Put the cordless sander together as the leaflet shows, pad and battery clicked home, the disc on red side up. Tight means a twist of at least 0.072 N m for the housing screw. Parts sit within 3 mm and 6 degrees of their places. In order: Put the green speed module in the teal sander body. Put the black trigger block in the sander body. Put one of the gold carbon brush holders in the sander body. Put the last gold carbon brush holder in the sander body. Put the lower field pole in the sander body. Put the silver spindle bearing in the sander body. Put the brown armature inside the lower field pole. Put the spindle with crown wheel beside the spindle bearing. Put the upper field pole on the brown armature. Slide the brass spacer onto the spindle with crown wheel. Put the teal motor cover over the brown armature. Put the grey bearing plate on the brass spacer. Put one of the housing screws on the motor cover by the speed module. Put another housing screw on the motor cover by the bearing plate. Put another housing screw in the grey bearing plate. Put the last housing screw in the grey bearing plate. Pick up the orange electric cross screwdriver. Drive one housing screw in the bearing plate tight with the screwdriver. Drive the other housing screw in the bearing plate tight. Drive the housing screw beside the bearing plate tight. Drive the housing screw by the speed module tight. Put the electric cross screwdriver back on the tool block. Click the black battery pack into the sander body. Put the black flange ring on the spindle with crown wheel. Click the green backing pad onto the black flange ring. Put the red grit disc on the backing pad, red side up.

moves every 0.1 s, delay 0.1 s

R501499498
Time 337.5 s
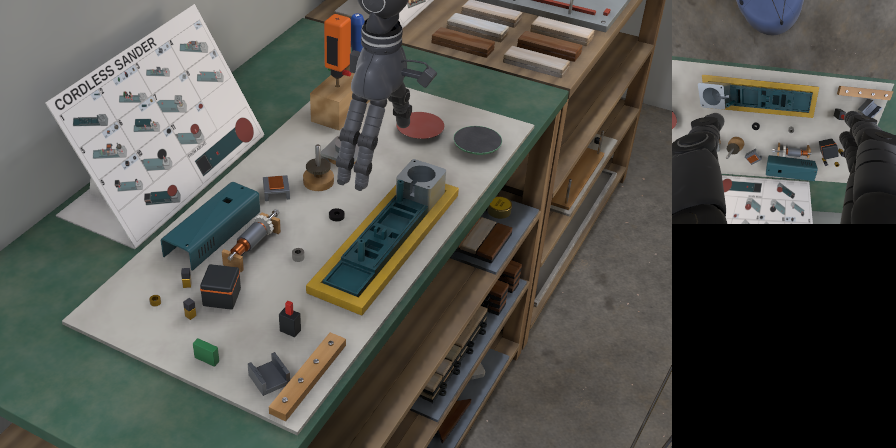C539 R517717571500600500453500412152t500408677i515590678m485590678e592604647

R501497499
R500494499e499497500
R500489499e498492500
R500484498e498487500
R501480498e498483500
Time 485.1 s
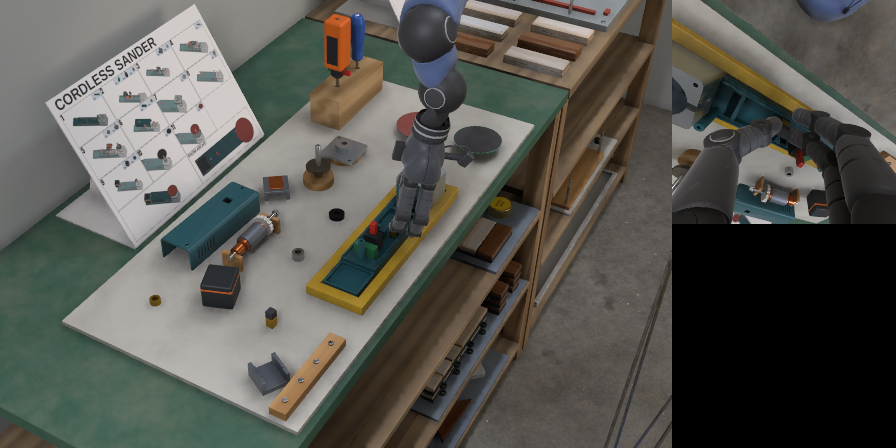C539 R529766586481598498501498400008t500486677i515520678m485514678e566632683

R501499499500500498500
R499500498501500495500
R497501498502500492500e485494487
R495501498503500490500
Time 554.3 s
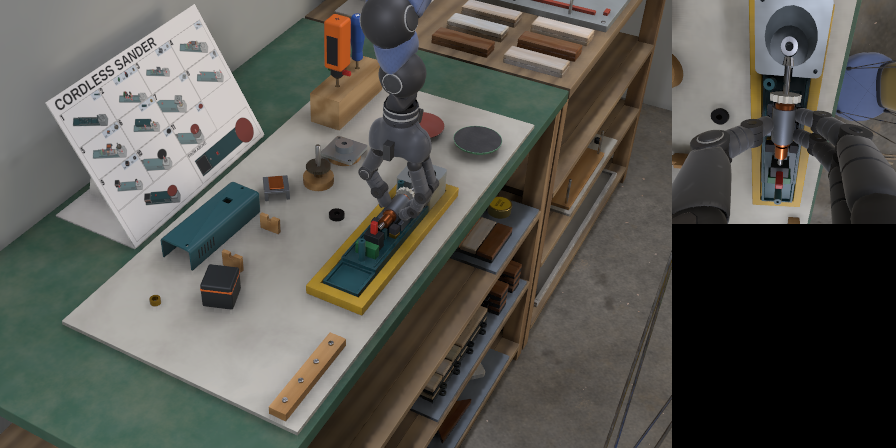C539 R526765597501600501587500451026t500475676i515523679m485523678e568632684

Rt500497500i500504500m500504500
Rt500496500i500506500m500506500
Rt500497500
Rt500498501
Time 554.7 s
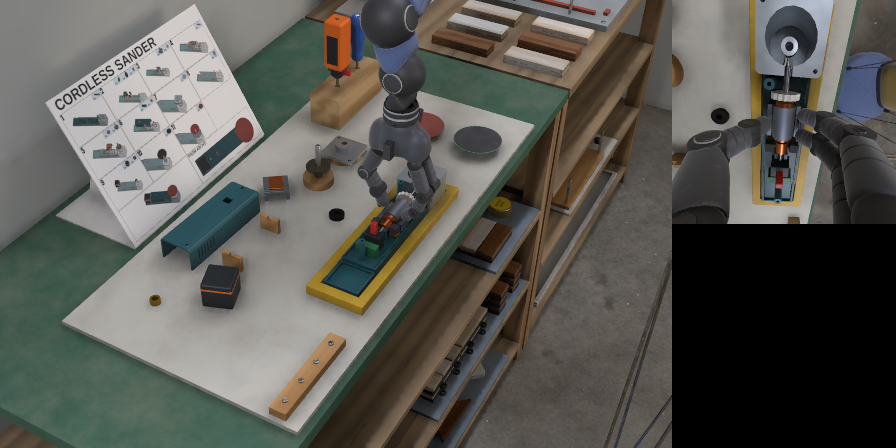C539 R526765597501600501587500451034t500471676i515528678m485528678e568632684

hold
Rt500499500
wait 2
R501496498
R501492498
R501486499
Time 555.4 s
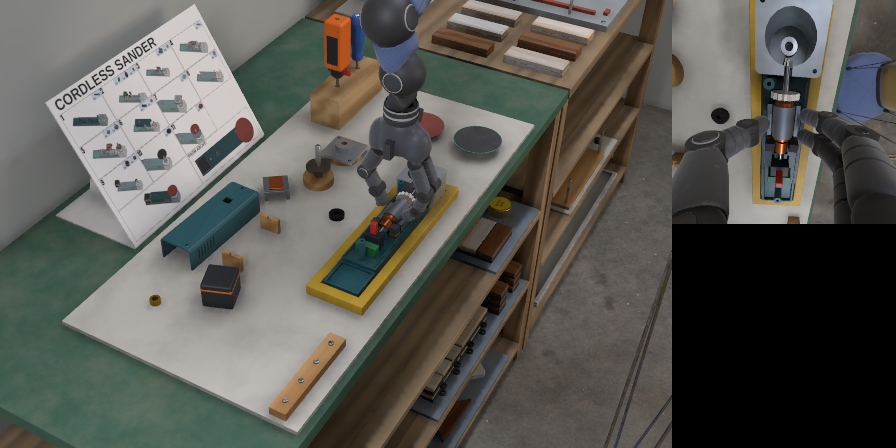C539 R526764597501600501587500451037t500470676i515530678m485529678e568632684

R501483499e501489502
R501487499
hold
R501499499
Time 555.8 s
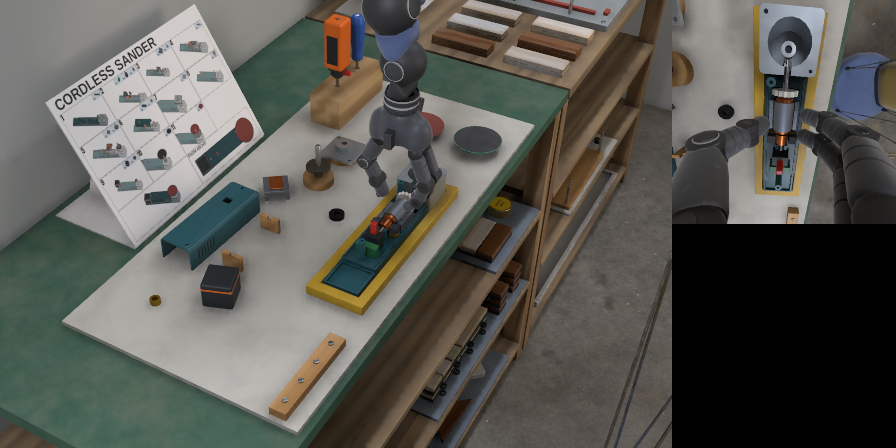C539 R526759597500600501587500451037t500469676i515530678m485529678e568628685

hold
R500497500t500504500i500495500m500495500
R497488503t500511500i500488500m500489500
R492478508t500508498i500493498m500493498
R482476520t500502500i500497500m500497500
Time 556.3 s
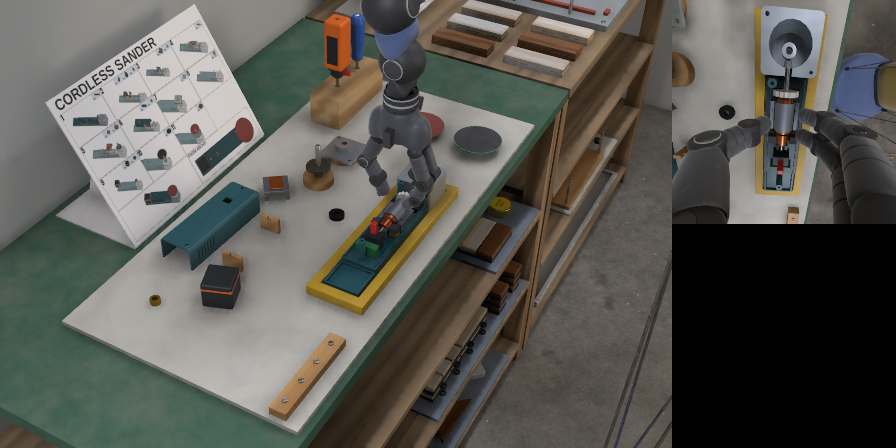C539 R525757598500600501587500451024t500476676i515523679m485523678e569626686

R472481532t500503499i500497499m500497499
R465489540t500515495i500487496m500488496e513490511
R463495542t500501501i500497500m500498500e510493508
R463497542t500504499i500496499m500496499e506494505
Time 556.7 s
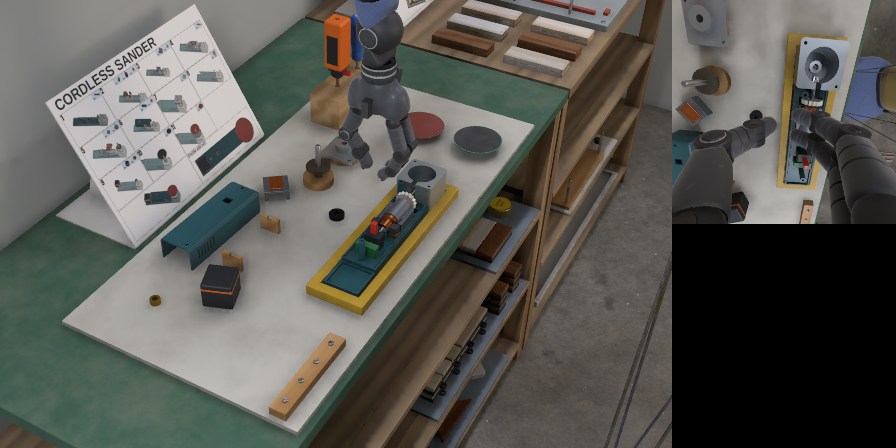C539 R513751612501600500587500451007t500485673i515515676m485515676e573621690

R464498541500500501500t500513495i500489497m500489497e505496504
R464499540t500501500i500499500m500500501e504498503
R464498540t500493503i500505502m500505502
R475503530m500508503
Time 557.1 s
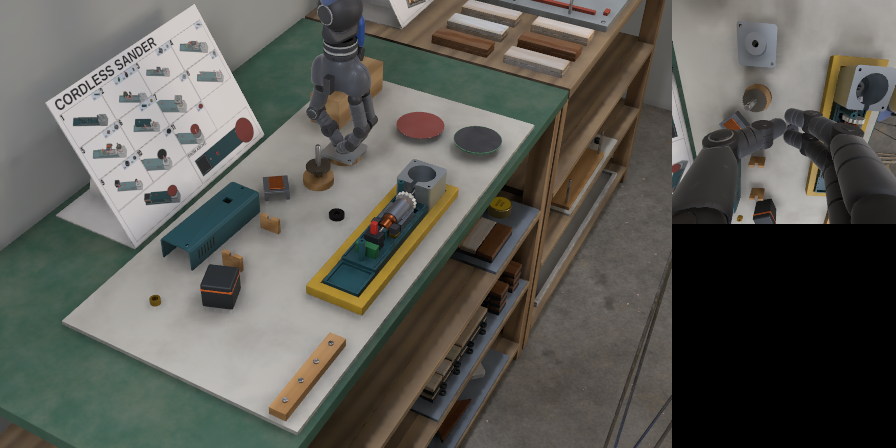C539 R499750628501600500587499451000t500492672i515509675m485510675e575619691

R485504517
R494504507t500498501m500502501
hold
hold
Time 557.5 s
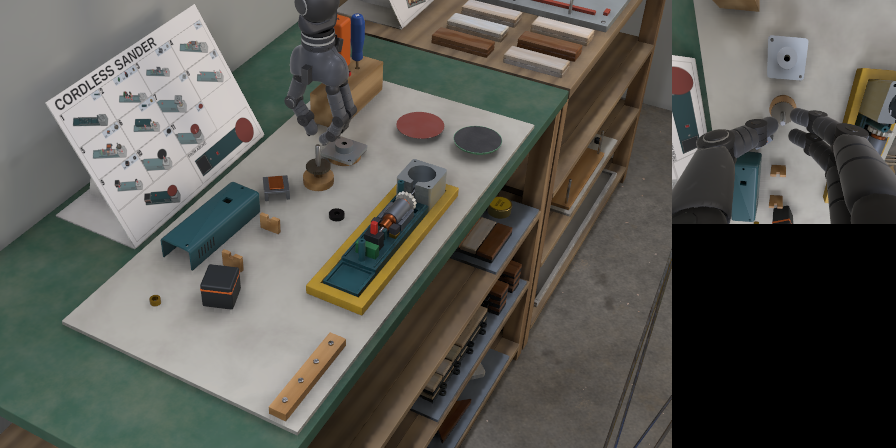C539 R492753637501600500587499451014t500481676i515517678m485517678e574620690

hold
R501504499
R501509499
R501512499
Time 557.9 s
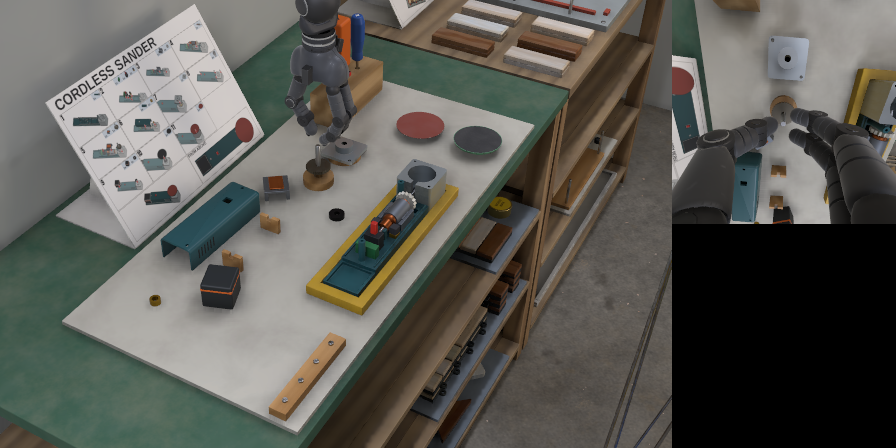C539 R492753637500600500587500451014t500480676i515517678m485518678e574621690

R500511498
R501510498
R501508498
R501505499
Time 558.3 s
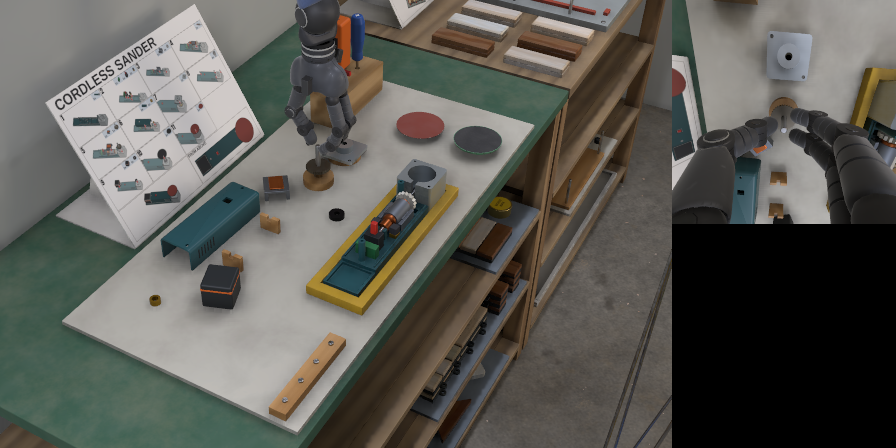C539 R491759637500600500587500451014t500480676i515517678m485518678e573624689

R501503499
hold
hold
hold
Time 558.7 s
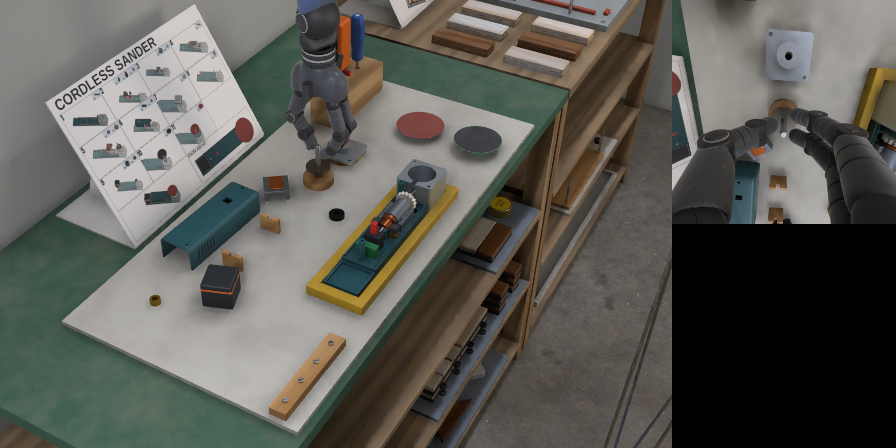C539 R492761637500600500587500451014t500480676i515517678m485518678e573625689

Rt500508500m500491498
hold
Rt500506500m500491498
Rt500503500m500492498
Rt500504500m500490497
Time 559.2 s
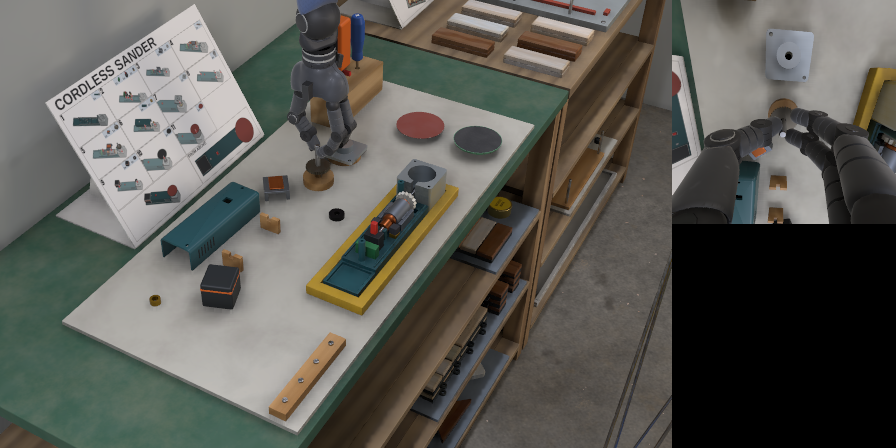C539 R492761637500600500587500451005t500487677i515517678m485512677e573625689

R501499498t500505499m500489496
Rt500507498m500488495
Rt500508496
R501499499t500509495
